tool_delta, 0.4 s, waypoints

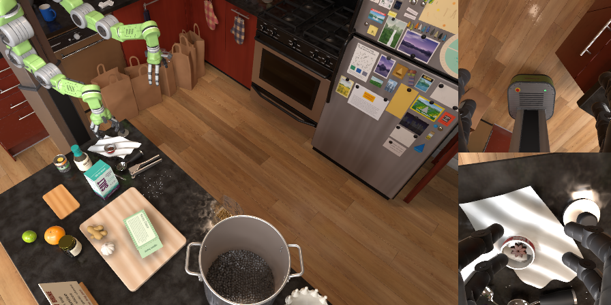R -592 1234 1070, -1 100 0, 76 0 65, 61, tips 18 -39 147, 18 38 146, -18 38 147, -18 -38 147. L -352 1103 1360, 0 100 0, -19 0 -98, 126, tips 18 74 147, 18 -74 147, -18 -74 147, -18 74 147. Base. Camera 1324, 2 79 61, 100 -2 0

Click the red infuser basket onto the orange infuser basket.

R451470550500500500501t500500500i500501500m500501500r500499500 L502501501 B500500500
